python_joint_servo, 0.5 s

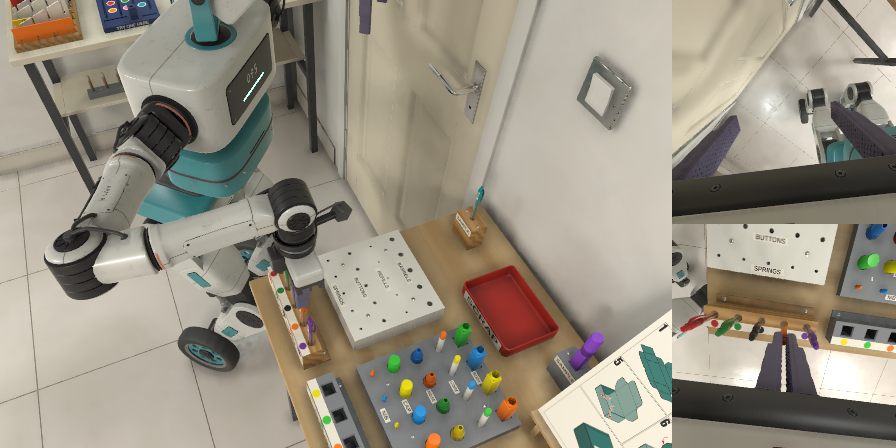R joints 131 72 -119 112 -75 95 -3, 388 -364 114, 0 0 -100, 66 -75 0, 6. L joints -8 125 43 110 -45 103 -139, 316 307 285, 0 0 -100, 0 -100 0, 128. Torso joints 271. Base. Camera 618 -839 988, -20 59 -78, 95 33 0
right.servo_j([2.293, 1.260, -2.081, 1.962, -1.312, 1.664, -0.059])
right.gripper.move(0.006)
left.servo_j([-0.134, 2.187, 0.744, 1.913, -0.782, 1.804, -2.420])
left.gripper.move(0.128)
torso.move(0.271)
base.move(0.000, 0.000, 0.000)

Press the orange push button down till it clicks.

right.gripper.move(0.030)
